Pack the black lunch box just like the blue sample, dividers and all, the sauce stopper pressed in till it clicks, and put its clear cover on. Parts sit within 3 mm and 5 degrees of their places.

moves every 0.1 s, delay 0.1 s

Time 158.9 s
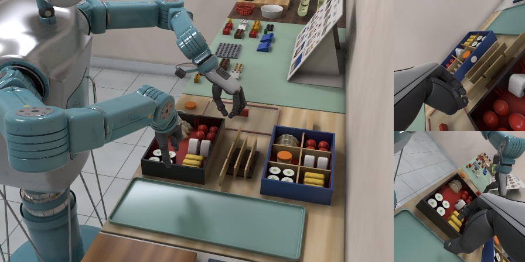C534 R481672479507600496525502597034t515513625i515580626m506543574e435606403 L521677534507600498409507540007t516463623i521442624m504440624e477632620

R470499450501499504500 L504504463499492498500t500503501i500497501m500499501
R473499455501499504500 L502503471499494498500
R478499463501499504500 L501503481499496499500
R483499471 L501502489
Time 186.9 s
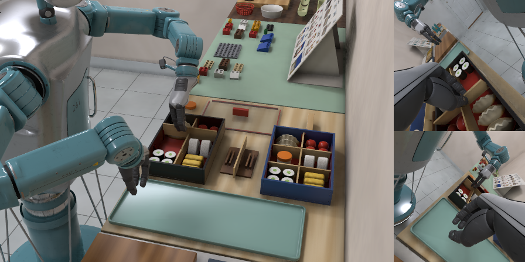C534 R464671451500600499524500597014t515532624i521561626m504561625e400625392 L487683530508599493523505597000t515460624i521446626m504445625e472643625

L500506500
L500504500t501492498i500506498m500502499
Lt500497499i499502499m500501499
L500501500t500501500i499500500m500499500
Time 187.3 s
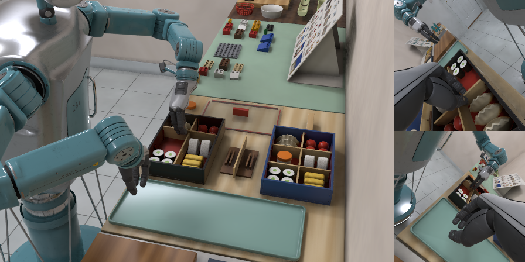C534 R464671451500600499524500597014t515532624i521561626m504561625e400625392 L487685530508599493523505597000t514460625i521446626m504445625e472644625

Lt500502500i499499500m500499500
Lt500502500i500498500m500498500
Lt501502500i500497500m500497500
Lm500498500
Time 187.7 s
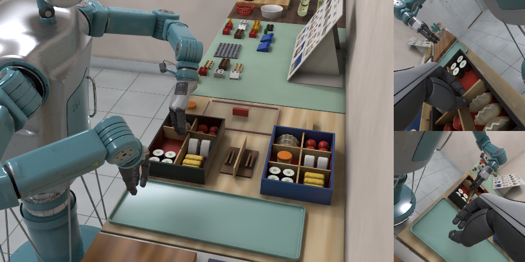C534 R464671451500600499524500597014t515532624i521561626m504561625e400625392 L487686530508599493523505597004t514463625i520444626m504443625e472644625

Li500497500
L500499500i500499500m500501500
L500495500
L500490500
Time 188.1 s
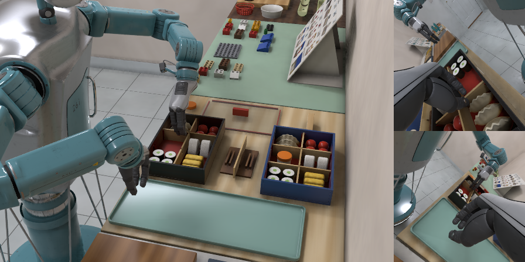C534 R464671451500600499524500597014t515532624i521561626m504561625e400625392 L487685530508599493523505597007t515464625i521442626m504442625e472644625

L500489500
L500490500
L500494500
hold
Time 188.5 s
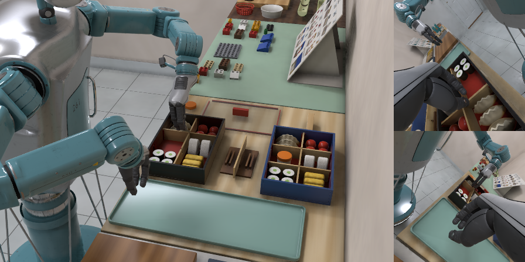C534 R464671451500600499524500597014t515532624i521561626m504561625e400625392 L487681530508599493523505597007t515464625i521442626m504442625e473642625

hold
R504500504500503500500 L501500506500502500500t500502500i501499500m500498500
R509501509500507500500 L502499514501505500500t500507500i501493500m500492500
R518502517500512500500 L503499528501509501500t500513500i500488500m500487500e492494515
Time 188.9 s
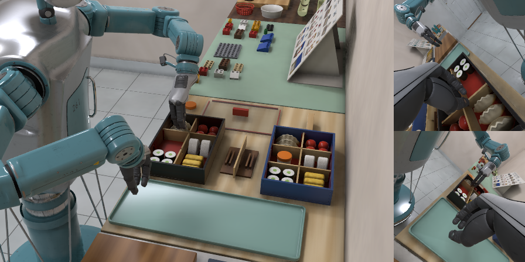C534 R465671452500600500527500596014t515532624i521561626m504561625e400625392 L488681532508599493525505597009t515465625i521441626m504442625e472642625

R526503524500518500500 L504499539502514501500t500517500i500484500m500485500
R534505531500525500500e538479504 L506499550503518501500t500515500i500485500m500486500
R540505537500529500500 L506498557503521502500
R542505539500530499500e556479517 L506498558503521502500e492497510
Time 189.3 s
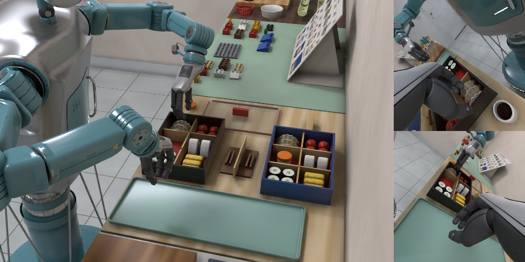C534 R477673463499600499554501584014t515532624i521561626m504561625e412619393 L490680550505600495546503589043t515482625i521424626m504424625e468640633

R542505540500530499500e559489523 L506498555503520502500e491494512
R543505541501531499500 L505498548503518502500
R544504542501532498500 L504498542503516501500
R545504542501532498500 L503501534503513501500
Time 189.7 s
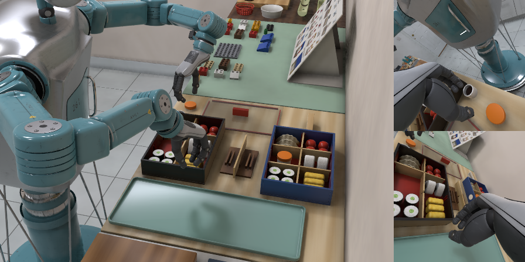C534 R495675480498600499585502552014t515532624i521561626m504561625e438612403 L492679572501600497569501573048t515485625i521421626m504422625e463637639

R545505542500532498500 L503504525503509501500
R543505540500531499500 L502507514502505501500
R541504538500530499500e541501561 L501509505
R537504533500527499500e531501557 L500506501
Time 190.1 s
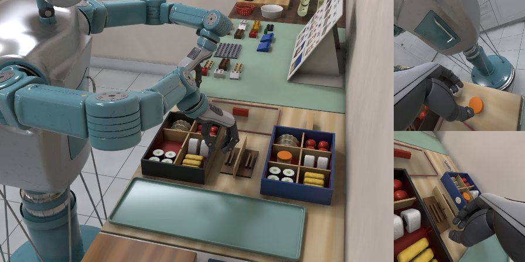C534 R514677498499600500600501509014t515532624i521561626m504561625e462612425 L493681581500600499577500564048t515485625i521421626m504422625e462637640

R531504529500523499500
R525503523500518499500
R520502518500514499500
R513501512500510499500
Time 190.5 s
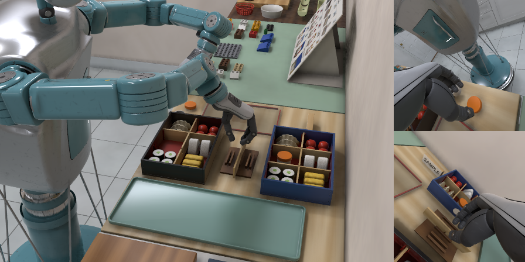C534 R527679509499600500598501478014t515532624i521561626m504561625e473613447 L493682582500600500577500564048t515485625i521421626m504422625e462638640

R508501507500506499500
R504500503
R501500501500501500500
R500500500
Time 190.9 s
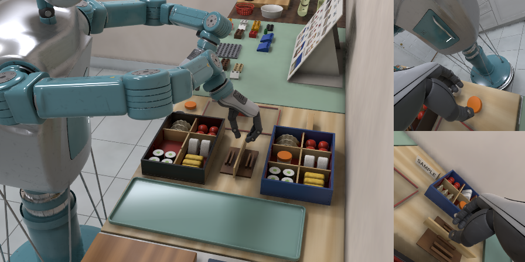C534 R530679512500600500596500471014t515532624i521561626m504561625e474615454 L493682582500600500577500564048t515485625i521421626m504422625e462638640

hold
hold
R499505500
R499511501
R499516501499499499500
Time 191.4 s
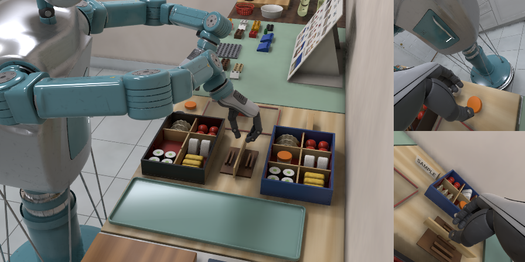C534 R530680512500600500596500470014t515532624i521561626m504561625e474615454 L493682582500600500577500564048t515485625i521421626m504422625e462638640

R500517501
R499514500500500500500
R500509500
hold
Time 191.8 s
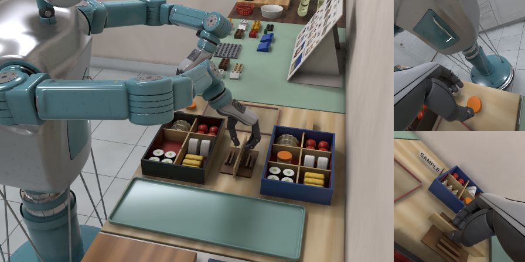C534 R529686512500600500596499471014t515532624i521561626m504561625e475619455 L493682582500600500577500564048t515485625i521421626m504422625e462638640

hold
R500500500
Rt500504500i500495500m500495500
hold
Rt500504500i500494500m500495500
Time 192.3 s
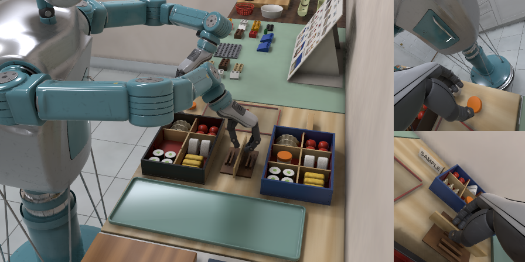C534 R529687512500600500596500471013t515533624i521560626m504561625e475620455 L493682582500600500577500564048t515485625i521421626m504422625e462638640

Rt500504500i500494500m500495500
Ri500494500m500495500
Rt500504501m500495500
Rt500502499i499497498m500499499
